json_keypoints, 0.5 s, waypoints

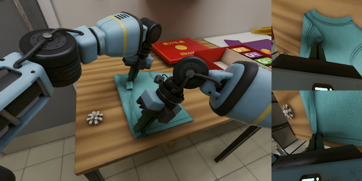R 426 74 24, -33 46 -83, 48 -67 -56, 4. L 644 177 25, -20 27 -94, 56 -76 -33, 3. Base. Head 17 41. Camera 226 25 351, 72 22 -66, 30 -95 0
{"right": {"points": [465.3, 19.4, 123.3, 420.3, 82.4, 30.8, 432.1, 65.9, 17.1]}, "left": {"points": [667.9, 144.7, 138.0, 650.8, 168.4, 21.1, 637.8, 186.1, 28.9]}, "base": [0.0, 0.0, 0.000], "head": [0.302, 0.719]}

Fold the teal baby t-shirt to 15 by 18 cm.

{"right": {"points": [460.5, 26.4, 129.9, 415.9, 88.5, 35.5, 435.3, 61.4, 16.3]}, "left": {"points": [666.3, 149.2, 140.0, 656.2, 162.2, 19.2, 632.4, 194.8, 32.2]}, "base": [0.1, 0.0, 0.000]}
